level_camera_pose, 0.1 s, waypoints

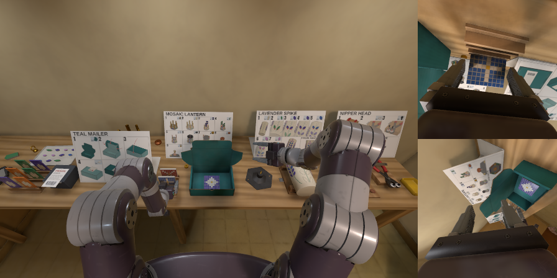R 219 587 526, -62 49 61, 0 78 -63, 60. L -221 803 485, -5 57 82, -100 -2 -5, 94. Base. Camera 865, 0 70 72, 100 0 0
R555647381438549561500578437060 L445701371495557582400498495094 B500500500

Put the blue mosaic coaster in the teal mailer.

R555647381439549562499578437060 L445702374
